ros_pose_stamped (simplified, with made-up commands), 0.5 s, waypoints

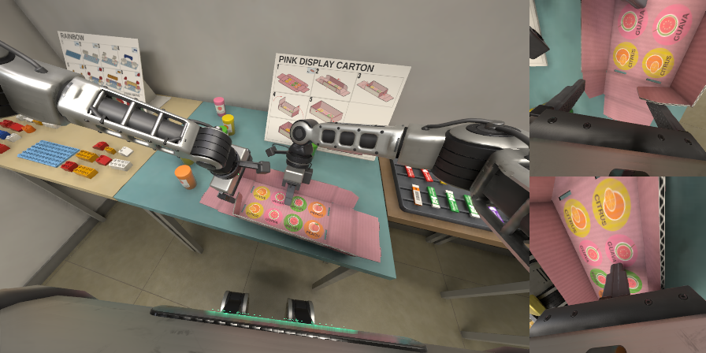R 391 -36 15, -43 10 -90, 87 -21 -44, 0. L 410 104 69, 36 -10 -93, -89 27 -37, 110. Base. Head 6 52. Camera 113 7 481, 61 6 -79, 10 -99 0
right_pose: {position: {x: 0.3906, y: -0.0359, z: 0.0153}, orientation: {x: -0.765, y: -0.604, z: 0.140, w: 0.176}}
right_gripper: {position: 0.0000}
left_pose: {position: {x: 0.4097, y: 0.1043, z: 0.0690}, orientation: {x: -0.585, y: 0.789, z: -0.149, w: 0.115}}
left_gripper: {position: 0.1098}
base: {forward: 0.0000, left: 0.0000, turn_left: 0.000}
head: {pan: 0.103, tilt: 0.909}

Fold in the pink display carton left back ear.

right_pose: {position: {x: 0.3886, y: -0.0352, z: 0.0057}, orientation: {x: -0.765, y: -0.604, z: 0.140, w: 0.175}}
left_pose: {position: {x: 0.4534, y: 0.1306, z: 0.0500}, orientation: {x: -0.516, y: 0.855, z: -0.042, w: 0.027}}
left_gripper: {position: 0.1100}
